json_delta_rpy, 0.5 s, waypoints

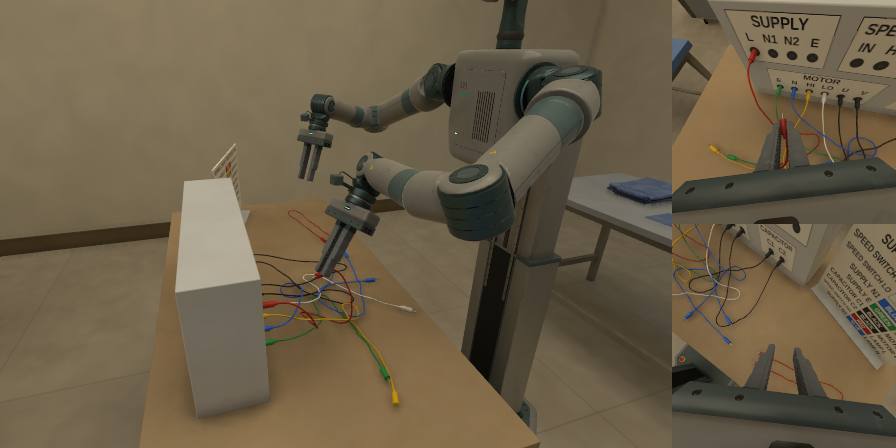R 492 -419 245, 30 17 -94, 49 -87 0, 34. L 596 146 190, 54 20 -82, 35 -94 0, 12. Base. Camera 826 901 646, -30 -87 -40, -95 32 1

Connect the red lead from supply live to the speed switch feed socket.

{"right": {"position": {"x": 0.0, "y": 0.6, "z": 0.1}, "rotation": {"roll": 0.1, "pitch": -0.2, "yaw": -0.4}}, "left": {"position": {"x": 47.2, "y": -110.8, "z": 20.0}, "rotation": {"roll": 0.0, "pitch": -0.1, "yaw": -20.2}, "grip": 0.00}, "base": {"forward": 0.1, "left": 0.7, "turn_left": 0.0}}
